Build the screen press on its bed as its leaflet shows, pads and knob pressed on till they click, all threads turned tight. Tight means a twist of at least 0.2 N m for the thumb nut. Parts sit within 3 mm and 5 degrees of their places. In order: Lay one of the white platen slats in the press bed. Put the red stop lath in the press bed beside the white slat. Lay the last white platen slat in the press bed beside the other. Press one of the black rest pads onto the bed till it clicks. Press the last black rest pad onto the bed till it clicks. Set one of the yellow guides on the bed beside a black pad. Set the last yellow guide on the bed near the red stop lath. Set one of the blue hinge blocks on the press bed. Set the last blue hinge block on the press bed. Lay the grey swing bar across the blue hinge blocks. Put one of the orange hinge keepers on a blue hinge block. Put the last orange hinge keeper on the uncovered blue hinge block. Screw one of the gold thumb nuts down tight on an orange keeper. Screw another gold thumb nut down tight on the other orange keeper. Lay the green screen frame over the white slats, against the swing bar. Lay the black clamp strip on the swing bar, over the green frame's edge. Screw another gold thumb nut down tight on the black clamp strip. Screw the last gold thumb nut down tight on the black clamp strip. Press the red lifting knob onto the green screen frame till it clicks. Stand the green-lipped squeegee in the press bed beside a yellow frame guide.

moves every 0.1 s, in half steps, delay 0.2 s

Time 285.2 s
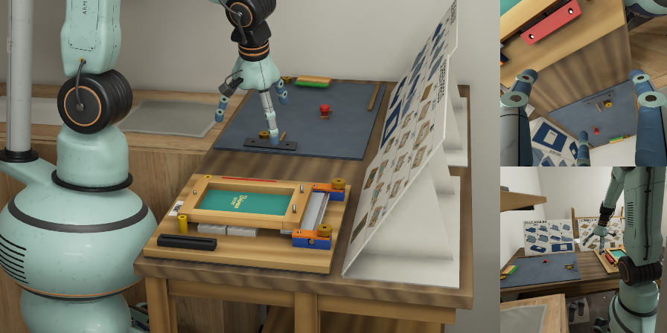C525 R505656653504597524458480588142t500418647i571541647m429541647e430551658

R521502616509472487500
R521504616509472487500
R519516604506474487500
R516530585505480489500
R509544553505488493500
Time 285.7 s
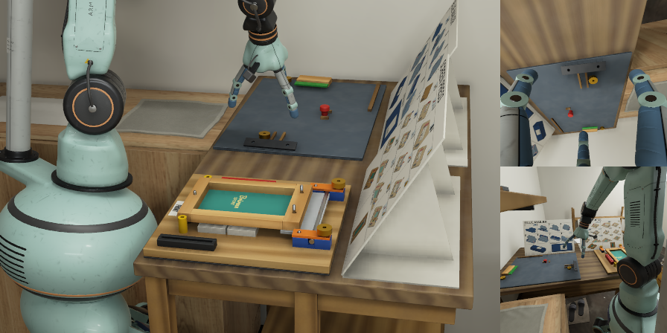C525 R510657683507595531434481573142t500418647i571541647m429541647e432551657

R505552521
R502556504
R502552501501500498500
R500546500
R500536500
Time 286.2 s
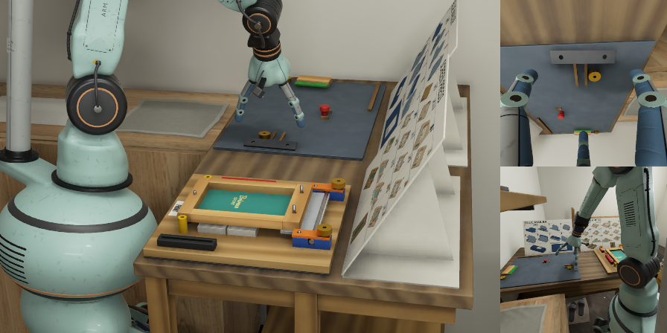C525 R511669691508594533430482569142t500418647i571541647m429541647e441553658

R500520500
R500506500
hold
hold
Rt500499499i501501499m494504497
Rm487508492
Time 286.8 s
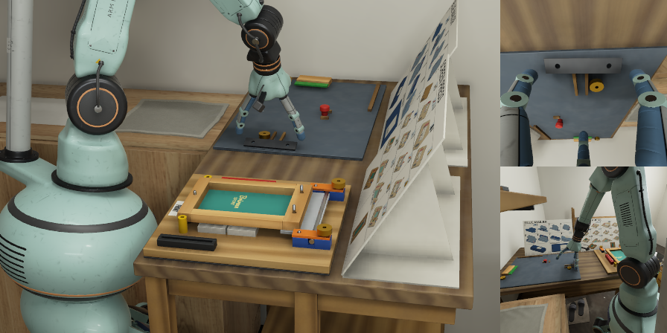C525 R511675691508594533429482569142t500418647i571541647m429541647e446554660

Rm487508492
Rm487507491
Rm488507491
Rm490506491
hold
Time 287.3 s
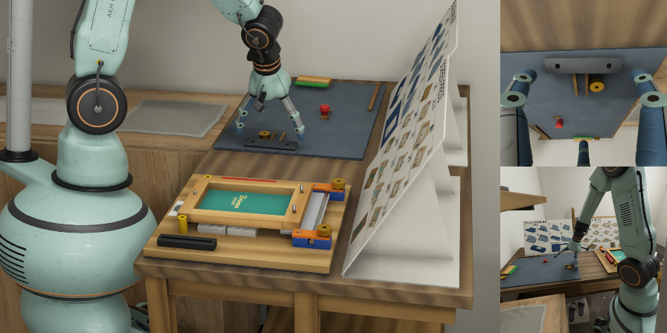C525 R511675691508594533429482569142t500417646i572542646m414550637e446554660

hold
Rm498501498
hold
hold
R500510500497500500500
R500520500496498499500
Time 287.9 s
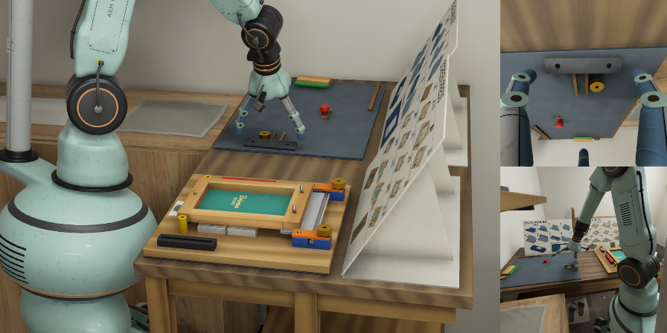C525 R511675691508594533429482569142t500417646i572542646m405555629e446554660

R500524500
R500526500497500500500
R500516500
hold
R500500500
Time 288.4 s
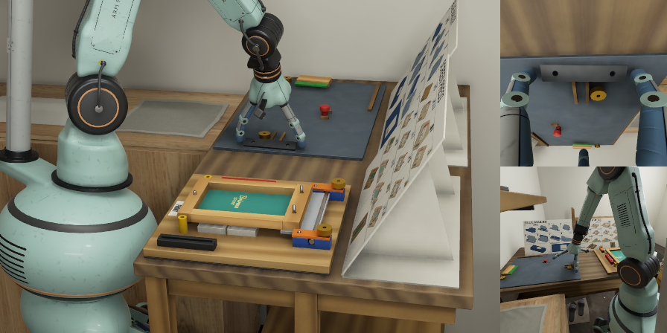C525 R511681691508595530429484569142t500417646i572542646m405555629e450556661

hold
Rt500492496i499499499
Rt500498498
Rt500498499i498499500
Ri496498500
Rt500501500i495497501
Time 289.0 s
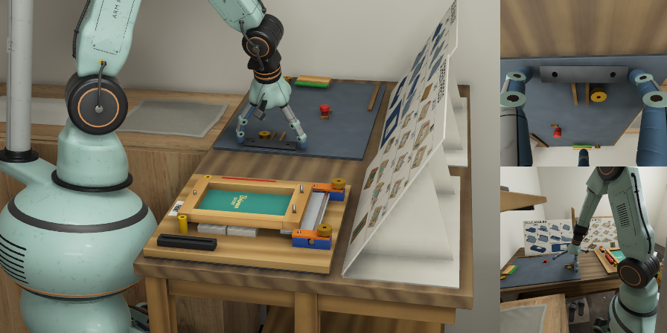C525 R511681691508595530429484569142t500413644i570541646m405555629e450556661

Rt500500499i495497501
Rt500500499i496497501
Rt500501500
Rt500503501i498499500
hold
Rt500503501
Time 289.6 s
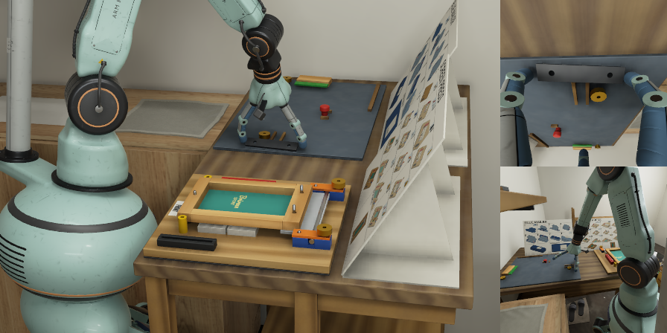C525 R511681691508595530429484569142t500415643i563536647m405555629e450556661

Rt500503501
hold
Rt500502501
Rt500501500
Rt500498498
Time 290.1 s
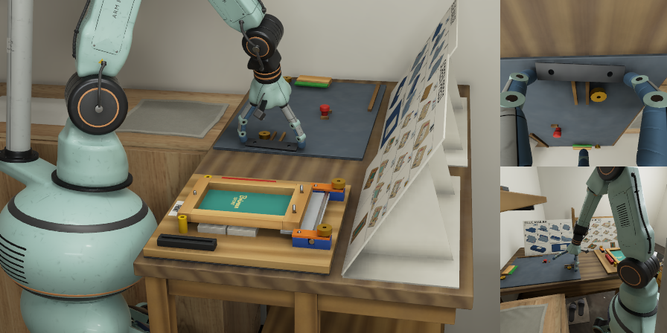C525 R511681691508595530429484569142t500418645i563537646m405555629e450556661

R500492500t500495497i499499501
R500484500
R500480500i500499500
R500480500
R500478500
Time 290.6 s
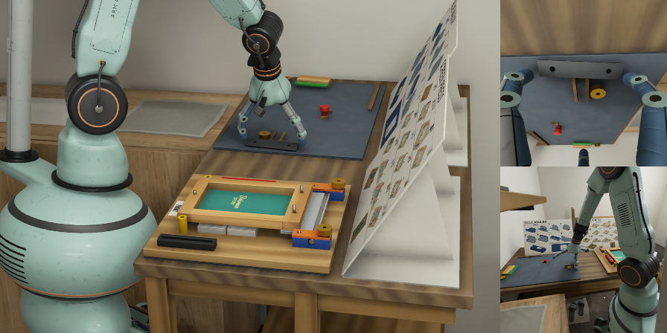C525 R511679691508595530429484569142t500414642i563536647m405555629e449555661

R500480500t500499500i500501500
R500488500
hold
hold
Rt500502502i502501501
